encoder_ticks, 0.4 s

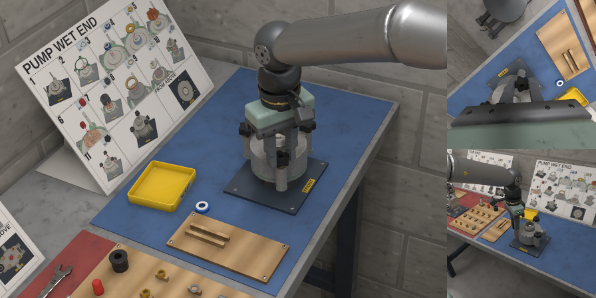R joints 47 15 28 101 -8 66 -164, 471 -186 978, 0 0 -100, 54 84 0, 28. Torso joints 406. Camera 71 607 1714, 43 -65 -62, -87 -49 -8
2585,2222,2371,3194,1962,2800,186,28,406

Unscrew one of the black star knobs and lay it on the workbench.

2591,2222,2378,3195,1960,2800,137,0,406
